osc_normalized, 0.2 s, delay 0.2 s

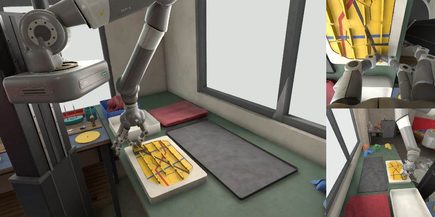R 195 225 69, 0 0 -100, -82 -57 0, 0, tips 0 -12 175, 30 95 176, 0 9 177, -30 103 173. Base. Camera 509 -571 560, -19 91 -36, 98 18 -8

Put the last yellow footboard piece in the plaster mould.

[-0.001, 0.007, -0.032, 0.000, 0.000, 0.000, 1.00, 0.000, 0.000, 0.000, 0.000, 0.000, 0.000, 0.000, 0.000, 0.000, 0.000, 0.000, 0.000, 0.000, 0.000, 0.000]
